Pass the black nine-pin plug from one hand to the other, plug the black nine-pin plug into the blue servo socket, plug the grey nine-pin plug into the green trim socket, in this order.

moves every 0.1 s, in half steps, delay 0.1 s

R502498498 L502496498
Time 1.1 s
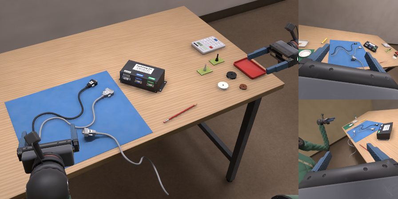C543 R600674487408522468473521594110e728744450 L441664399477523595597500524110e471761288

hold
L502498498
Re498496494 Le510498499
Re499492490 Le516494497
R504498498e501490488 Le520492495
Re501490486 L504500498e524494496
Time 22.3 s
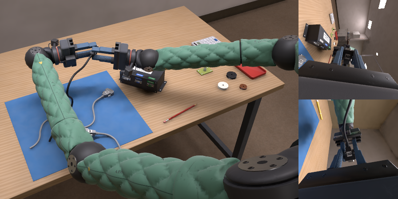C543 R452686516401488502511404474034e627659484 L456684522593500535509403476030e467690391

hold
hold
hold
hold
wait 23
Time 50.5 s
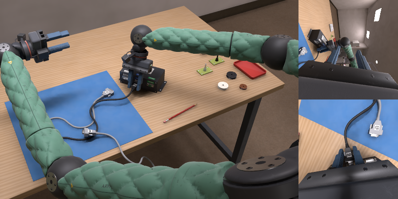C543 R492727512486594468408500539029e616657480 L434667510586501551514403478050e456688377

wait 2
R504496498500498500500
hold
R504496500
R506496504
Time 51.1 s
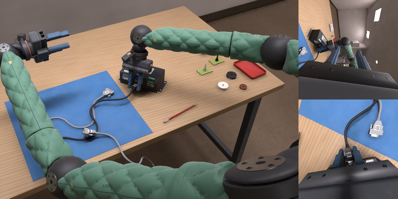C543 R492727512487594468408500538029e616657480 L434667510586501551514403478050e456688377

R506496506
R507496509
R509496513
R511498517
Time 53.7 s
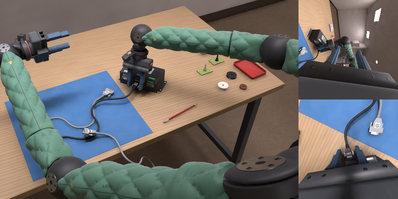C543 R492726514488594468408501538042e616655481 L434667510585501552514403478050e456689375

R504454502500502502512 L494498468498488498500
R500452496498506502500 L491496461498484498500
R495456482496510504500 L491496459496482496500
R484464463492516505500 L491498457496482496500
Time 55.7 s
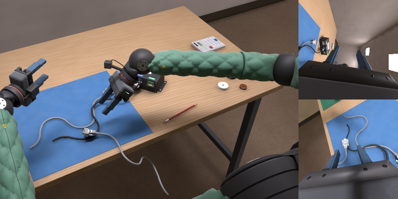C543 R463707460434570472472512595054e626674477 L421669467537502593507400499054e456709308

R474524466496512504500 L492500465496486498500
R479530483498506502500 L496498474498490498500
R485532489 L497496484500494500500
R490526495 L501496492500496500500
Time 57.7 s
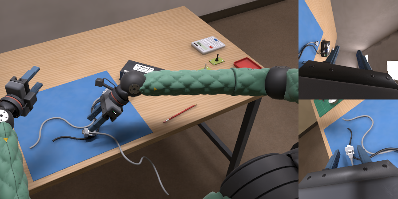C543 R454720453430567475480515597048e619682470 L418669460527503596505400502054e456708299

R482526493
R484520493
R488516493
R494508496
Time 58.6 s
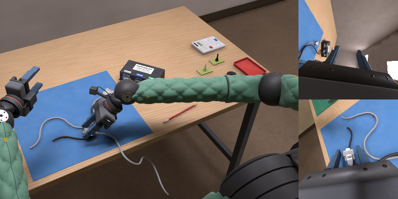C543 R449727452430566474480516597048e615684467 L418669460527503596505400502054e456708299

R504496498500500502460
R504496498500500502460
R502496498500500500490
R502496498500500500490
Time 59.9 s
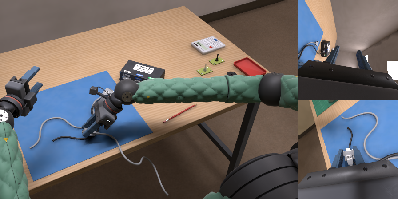C543 R449726452429566474480516597031e615685467 L418669460527503596505400502054e456708299

R504454504492506503500
R504438506488508505500
R503434510482510507500
R503436514476512506500
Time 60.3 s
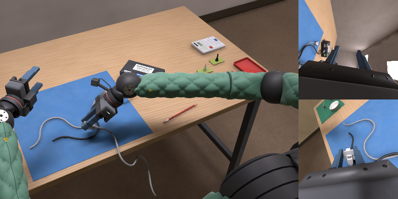C543 R449715454426561473485524596031e617683468 L418669460527503596505400502054e456708299

R503446514471514508500
R503452516471516510500
R503458518469518512500
R503458518469518512500
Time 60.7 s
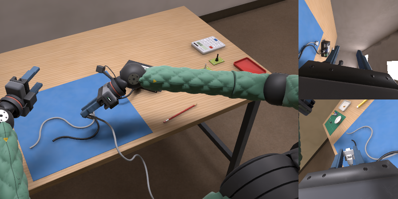C543 R449705457419550470493544590031e621687468 L418669460527503596505400502054e456708299

R505460520469518510500
R505458520467518510500
R505458520467518512500
R503460518469518512500
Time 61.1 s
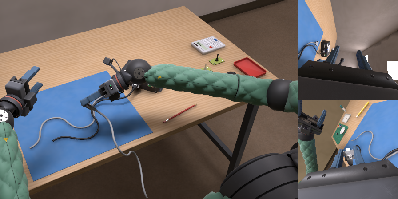C543 R450697462411536471500564577031e624693465 L418669460527503596505400502054e456708299

R503464520469516510500 L504498498
R505468520469516510500 L506498498
R505474520469518512500 L514502501
R505480520469518510500 L524506502
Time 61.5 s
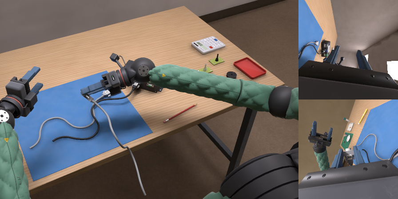C543 R450691467406523475504580561031e626698462 L419670460527503596505400502054e456708299

R505484522469518510500 L534514502
R505484522469518510500 L542518503
R505488522469518512500 L548522503
R505488522469518512500 L550522503e520522505
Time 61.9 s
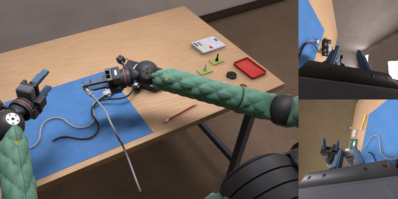C543 R450689472402511484504591540031e627704457 L427674461527503596505400502054e459710297

R507488522469518510500 L548522503e520522505
R507488520469518510500 L548520503e518520505
R507488522469518510500 L548520503e518518503
R507488522469518510500 L548522503e518518503
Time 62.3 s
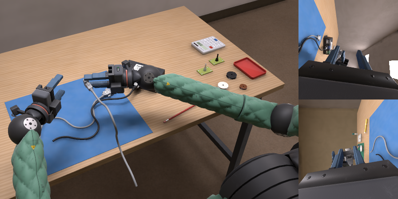C543 R451687477400501495501598518031e627710452 L437680462527503596505400502054e463714295

R507488520471516510500 L544520503e518516505
R505490516475514508500 L540518503e516516507
R503490512482510507500 L530510502e511512509
R504494506488508503500 L520506499e507508509
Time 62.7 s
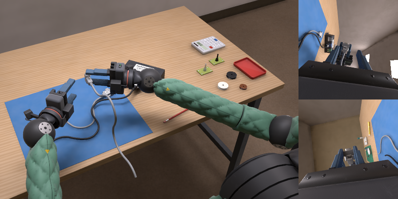C543 R452686481400496505496600500031e625717444 L445684463527503596505400502054e466717294

R504494502494504502500 L510502499498500500500e503504510
Le501504512
hold
hold
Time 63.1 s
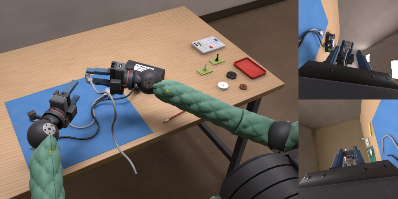C543 R452686482400495507495600497031e624718441 L446685463527504596505400503054e466717294

hold
hold
hold
hold
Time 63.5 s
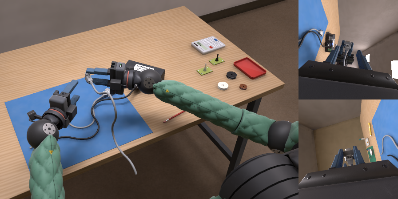C543 R452686482400495507495600498031e624718441 L446685463527504596505400503054e466717294

hold
hold
hold
hold
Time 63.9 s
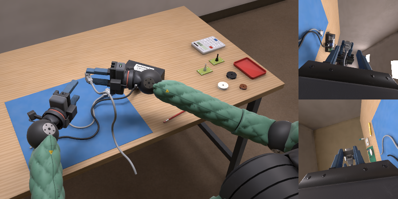C543 R452686482400495507495600498031e624718441 L446685463527504596505400503054e466717294

hold
hold
hold
hold
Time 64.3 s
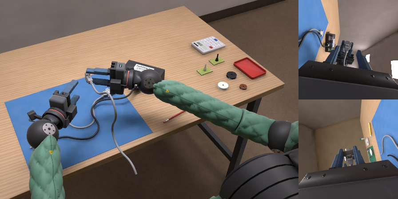C543 R452686482400495507495600498031e624718441 L446685463527504596505400503054e466717294

hold
hold
hold
hold
hold
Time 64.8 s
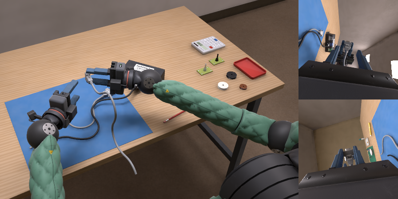C543 R452686482400495507495600498031e624718441 L446685463527504596505400503054e466717294

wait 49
L508496503
L513496509500500500492
L521498517502498500500
L526500526502496500500
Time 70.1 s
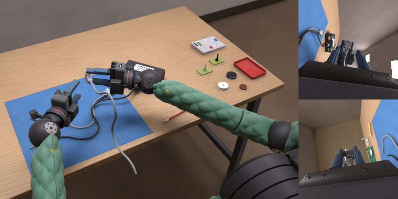C543 R452686482400495507495600498031e624718441 L448685465527503596505400502046e467717295

L532500532
L532498534500496500500
L528498532
L524498528
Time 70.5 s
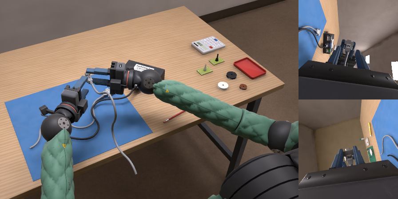C543 R452686482400495507495600498031e624718441 L454686473524503597504400502046e466718300

L519498521
L513498517
L509496511
L508496507
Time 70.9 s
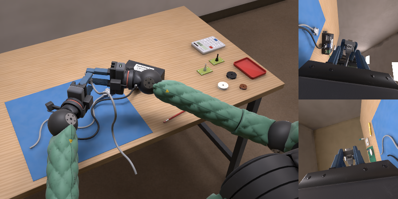C543 R452686482400495507495600498031e624718441 L456686477525503597504400502046e466718304

hold
hold
L502496498500500500460
L502496498500500500460
L502496498500500500460
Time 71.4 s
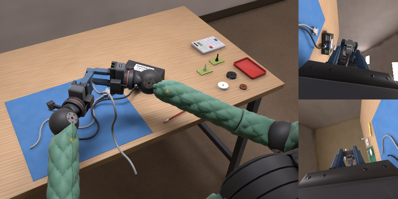C543 R452686482400495507495600498031e624718441 L457686477525503597504400502037e466718304

L502496498500500500470
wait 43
R504494498500500500519
hold
hold
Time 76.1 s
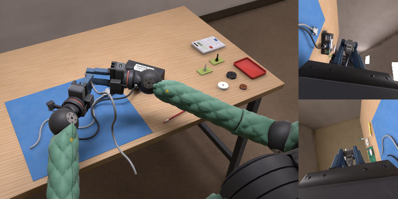C543 R452686482400495507495600498031e624718441 L457686477525503597504400502029e466718304

hold
R502496496
hold
R506496496
R516496495
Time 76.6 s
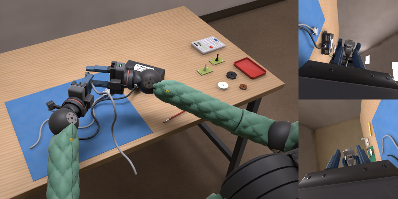C543 R452686482400495507495600498050e624718441 L456686477525503597504400502029e466718304

R534496494
R556498496
R575500495502500496500 L504496500500500502500
R592504498503502492500 L506498500500500504500
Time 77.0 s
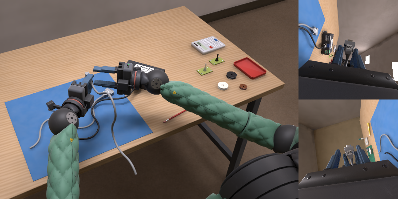C543 R463686482400497508497600498050e633723439 L457686477525503597505400502029e466718304

R600502501505502486500 L512502501499502508500
R606506505507504480500e574520499 L518506503499508514500
R608508509509504479500e578510509 L526512508499512522500
R612510509510504477500e581506511 L531518510498514528500
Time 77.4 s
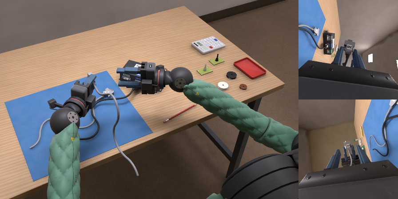C543 R484688483401509511509600503050e649729436 L460688478529506596515401502029e465718306

R613508512510504475500e583500516 L537520511498516532500
R614508510510506475500e583494520 L537518511498518534500
R613510512508506474500 L537520511498518536500
R611510511508504474500 L535520510498516534500
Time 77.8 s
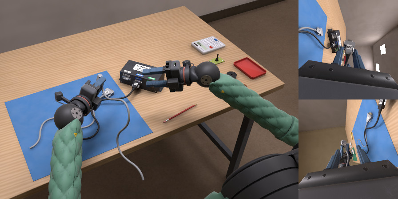C543 R508691485405526516528596508050e669730438 L467693481538515591539408500029e462715309

R611508511510504475500e589478524 L537522511496516534500
R615508512510504475500e592472526 L537522511496518534500
R613508512510504475500e589470522 L535520510498518534500
R613510512510504475500e589468520 L533522510498516534500
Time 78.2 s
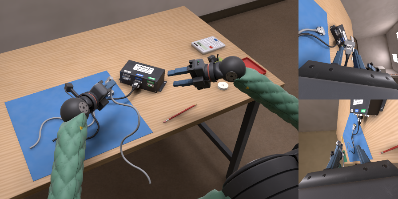C543 R532693488412542522545588514050e689725442 L474699483543527586560420495029e458712313

R615508512508504474500e589464518 L533522510498516534500
R613508512508504474500e589462514 L533522510496518534500
R608508509508504474500e583460512 L533520510496518534500
R602508509508504476500e578460509 L533520510498516534500
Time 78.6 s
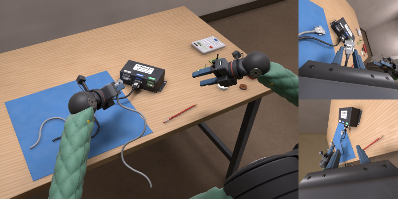C543 R559696491423557528563576517050e709717444 L482705486545542579579440487029e454708319

R584506508507504482500e564466506 L534522508498516534500
R558502506505502488500 L534522508498516534500
R534500504503502492500 L531522510498518534500
L531520510496518534500
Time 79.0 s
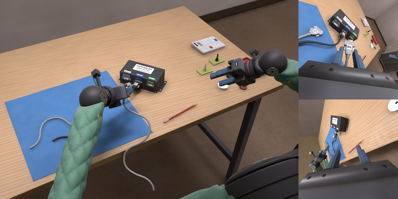C543 R569697492428562532569570519050e720712445 L488709488543552574588458478029e452705325

L533522514498516534500
L535528520500514532500
L540534531500512528500
L545540543502510524500
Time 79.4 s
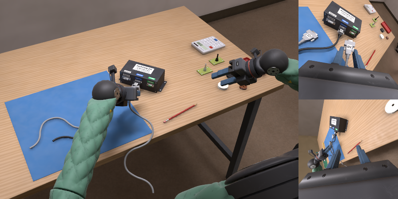C543 R569697492429562532569570518050e720712445 L495716493537562569593479468029e453704333

R504498498 L545546551505508522500
L541540551507506520500
L531534542507504516500
L520522531505504512500
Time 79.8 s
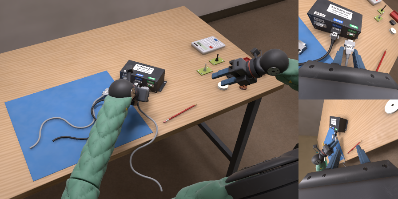C543 R569697492429562532569570518050e720712445 L503725504531565569593494463029e459709344

R500496498 L513514521503502510500
L505506512503502508500
L504504506
hold
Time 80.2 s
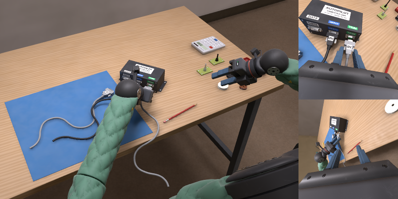C543 R569697492429562532569570518050e720712445 L505728507529565570592500461029e460710347

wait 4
R500498496 L500498498
L498498498
R500498498
hold
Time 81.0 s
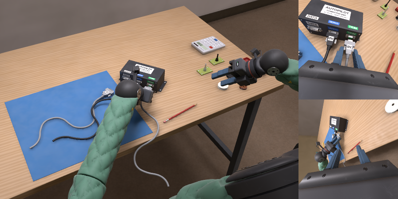C543 R569697492429562532569570518050e720712445 L504728507529565570592500461029e460710347

hold
L502496502
L504494504498500502500
L504494504
L504494504
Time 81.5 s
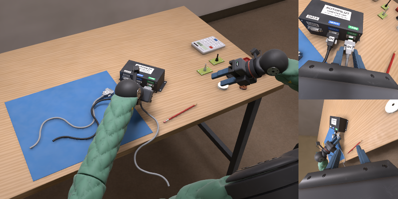C543 R569697492429562532569570518050e720712445 L505728508529566570592500461029e461710348

hold
hold
hold
hold
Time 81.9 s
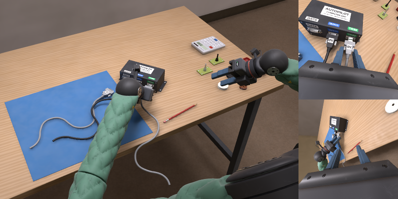C543 R569697492429562532569570518050e720712445 L505728509529566570592500461029e461710348

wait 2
L502496500
L502496502
L502496502
L502496504
L504496506
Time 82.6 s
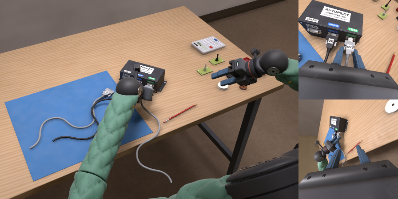C543 R569697492429562532569570518050e720712445 L505728509529566569592500461029e461710349

L505496510
L507498516
L509498521
L509498519502498500500
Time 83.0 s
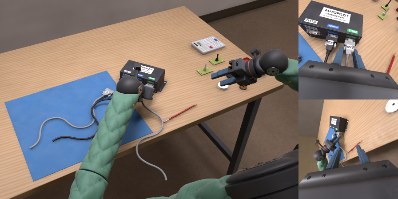C543 R569697492429562532569570518050e720712445 L506728511529566569592500461029e462710351

R502498500
hold
L507498515
hold
R502498498 L507498515
hold
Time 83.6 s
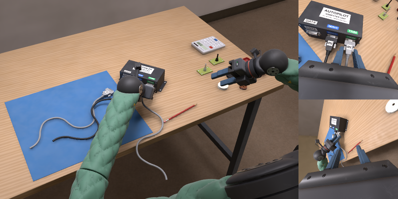C543 R569697492429562532569570518050e720712445 L506728511529567569592500461029e462710352

hold
L504498506
R502498500 L500496498
L500496496
L500496498
R502496496
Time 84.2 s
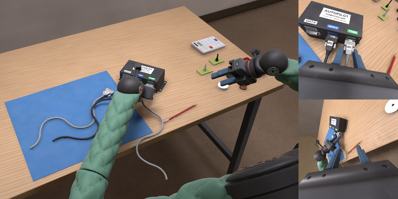C543 R569697492429562532569570518050e720712445 L506728511529566569592501462029e461710351

R502496496
L498496496500500500510
L498496496
L500496498
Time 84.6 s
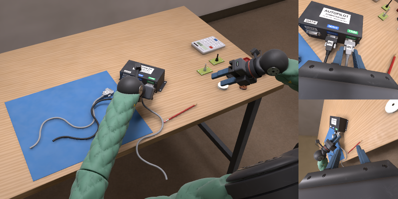C543 R569697492429562532569570518050e720712445 L505728511529566569592501462039e461710350

hold
L502496498
L500490494
L499482490
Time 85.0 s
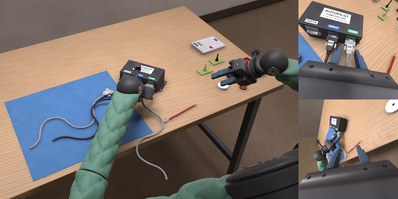C543 R569697492429562532569570518050e720712444 L505728510529566569592500462039e461710350

R500498498 L495466484
L492452475
L488436469
L488426463
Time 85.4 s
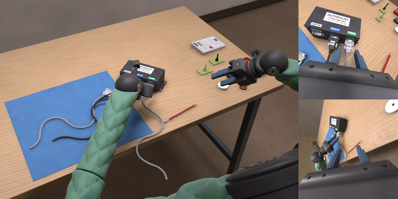C543 R569697492429562532569570518050e720712444 L504720507529566569592501462039e457706347

L485422461
L486426463
L490444473
L493460482
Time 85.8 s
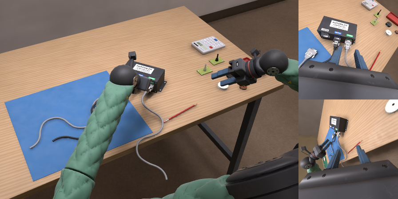C543 R569697492429562532569570518050e720712444 L500704499528566570592501462039e451700343

L499480490
hold
hold
hold
hold
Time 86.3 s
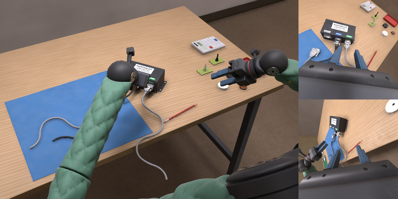C543 R569697492429562532569570518050e720712445 L500702497529566569592500462039e450699342

hold
L504496498
hold
hold
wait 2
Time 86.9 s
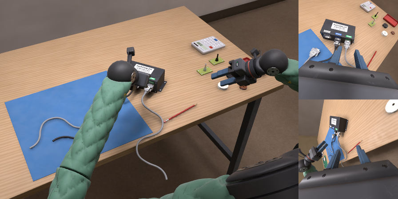C543 R569697492429562532569570518050e720712444 L500702497529566569592500462039e450699342

hold
hold
hold
hold
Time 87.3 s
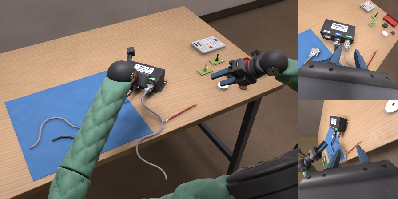C543 R569697492429562532569570518050e720712444 L500702497529566569592500462039e450699342

hold
hold
hold
hold
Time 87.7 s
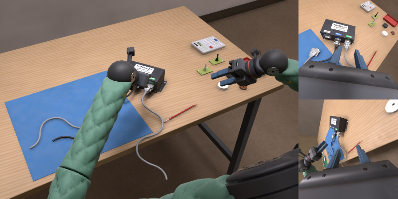C543 R569697492429562532569570518050e720712444 L500702497529566569592500462039e450699342

done
